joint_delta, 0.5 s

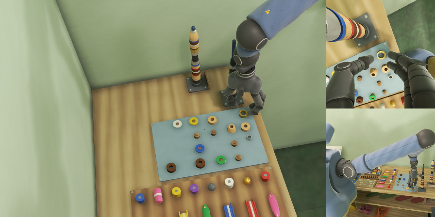R joints -8 116 -15 120 -57 11 -35, 489 -645 53, -1 0 -100, -92 40 1, 35, tips 0 -29 177, 15 28 178, -15 28 178. Torso joints 570. Base. Camera 696 201 1220, 5 -60 -80, -99 6 -11

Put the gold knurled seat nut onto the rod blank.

R469480509492508475496500t500499500i500500500m500500500 B500500500
